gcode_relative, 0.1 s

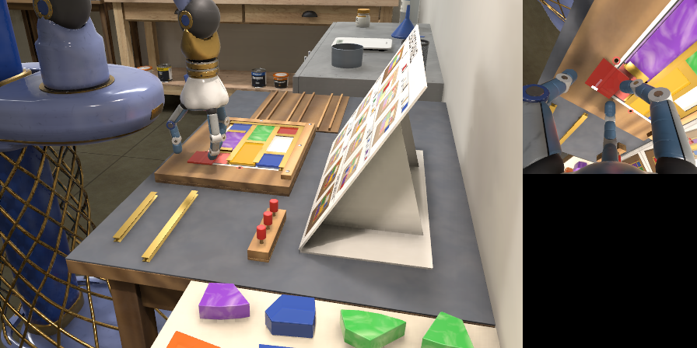R 394 -86 44, -1 0 -100, 99 17 -1, 57, tips 0 -60 147, 22 13 146, -20 12 147. Base. Camera 739 -929 435, -24 86 -45, 97 26 -2

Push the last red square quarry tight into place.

G91 G1 X-8.8 Y-5.9 Z-0.2 A0.2 B0.3 C7.8 S56.7
